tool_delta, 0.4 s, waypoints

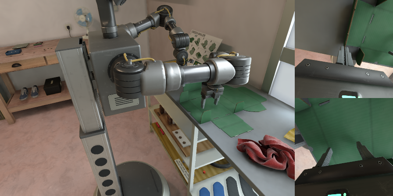R 313 621 886, -4 99 12, 95 0 32, 77. L 188 573 1061, 10 99 5, 35 1 -94, 1. Base. Camera 654, -4 53 85, 100 7 0

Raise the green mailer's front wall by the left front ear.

R500501505501500500500 L500497500500500502499 B500500500
